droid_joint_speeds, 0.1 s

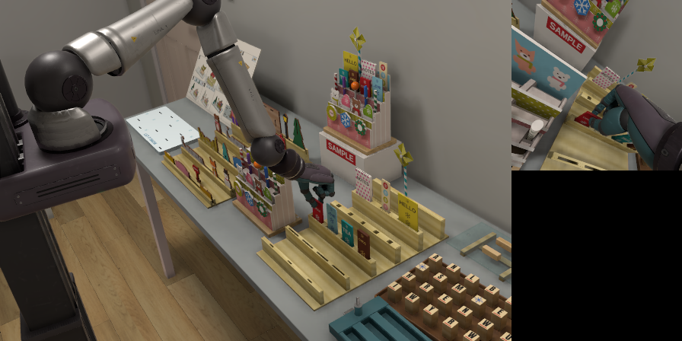R joints -25 82 -24 96 -14 -36 39, 566 54 98, 5 1 -100, 99 10 5, 0, tips 15 37 125, 16 56 126, 6 43 74, -10 40 66, -21 39 59. Torso joints 960. Base. Camera 81 -1037 917, 25 82 -51, 92 -36 -13

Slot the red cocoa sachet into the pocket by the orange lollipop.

[0.00, 0.00, 0.00, 0.00, 0.00, 0.00, 0.00, 1.00, 0.000, 0.000, 0.000, 0.000, 0.000, 0.000, 0.000, 0.000, 0.000, 0.000, 0.000, 0.000, 0.000, 0.000, 0.000, 0.000, 0.000, 0.000, 0.00]
